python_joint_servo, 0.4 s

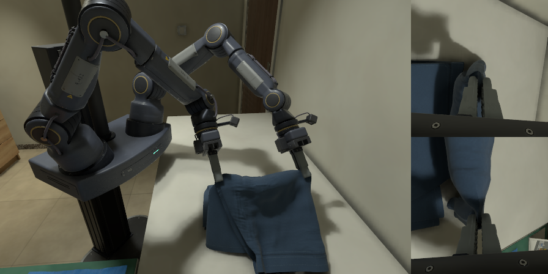R joints -30 50 8 102 -77 66 52, 499 -54 970, 49 -45 -75, 43 -62 65, 6. L joints 3 55 13 72 -10 21 41, 706 75 969, 54 -42 -73, 40 -64 65, 5. Torso joints 558. Base. Camera 713 -521 1364, -42 78 -46, 88 47 -1
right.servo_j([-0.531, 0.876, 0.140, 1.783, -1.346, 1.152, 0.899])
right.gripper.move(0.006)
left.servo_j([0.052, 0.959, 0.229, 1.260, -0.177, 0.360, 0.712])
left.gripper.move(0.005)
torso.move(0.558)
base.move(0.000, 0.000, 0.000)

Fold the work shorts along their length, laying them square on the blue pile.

right.servo_j([-0.536, 0.881, 0.141, 1.782, -1.344, 1.156, 0.906])
right.gripper.move(0.004)
left.servo_j([0.071, 0.959, 0.246, 1.268, -0.174, 0.354, 0.698])
left.gripper.move(0.003)
